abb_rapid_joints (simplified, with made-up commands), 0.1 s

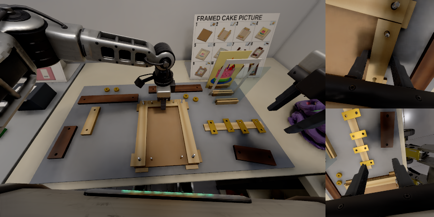R joints 128 78 -98 140 -63 101 -30, 254 -263 203, 1 0 -100, -100 -9 -1, 48. L joints 95 15 -106 93 -85 75 -8, 427 13 35, 0 0 -100, 100 9 0, 44. Torso joints 342. Base. Head 2 53. Camera 114 3 407, 60 2 -80, 4 -100 0
T_ROB_R: MoveAbsJ [127.6,77.9,-98.4,140.1,-63.1,101.5,-30.4], v10, fine, tool0;
T_ROB_R: g_MoveTo 48.1;
T_ROB_L: MoveAbsJ [95.3,14.7,-106.3,92.5,-85.4,74.9,-8.3], v10, fine, tool0;
T_ROB_L: g_MoveTo 44.4;
Set_torso [342.2];
Set_base [0.0,0.0,0.0];
Set_head [2.1,53.0];

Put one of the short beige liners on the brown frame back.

T_ROB_L: MoveAbsJ [95.5,14.7,-106.2,92.6,-85.2,75.1,-8.3], v10, fine, tool0;
T_ROB_L: g_MoveTo 50.4;
Set_head [2.0,52.9];
